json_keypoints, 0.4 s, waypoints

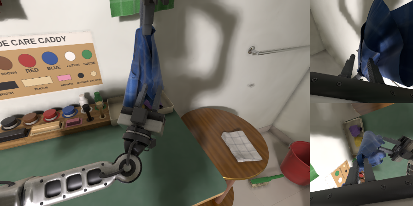R 520 -61 1196, 37 5 -93, -92 -15 -37, 13. L 482 -69 1041, 79 -40 47, 45 89 0, 32. Base. Head -10 37. Camera 126 -15 1265, 79 -14 -60, -17 -99 0
{"right": {"points": [475.5, -67.7, 1307.7, 534.7, -58.6, 1202.4, 504.4, -63.7, 1190.2]}, "left": {"points": [386.9, -21.8, 985.0, 493.3, -45.9, 1041.4, 469.8, -92.6, 1041.5]}, "base": [0.0, 0.0, 0.000], "head": [-0.173, 0.645]}

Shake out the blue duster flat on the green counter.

{"right": {"points": [475.6, -67.7, 1307.8, 533.4, -58.9, 1202.0, 505.7, -63.5, 1190.8]}, "left": {"points": [386.7, -21.7, 985.0, 493.1, -45.9, 1041.4, 469.7, -92.5, 1041.5]}, "head": [-0.173, 0.643]}
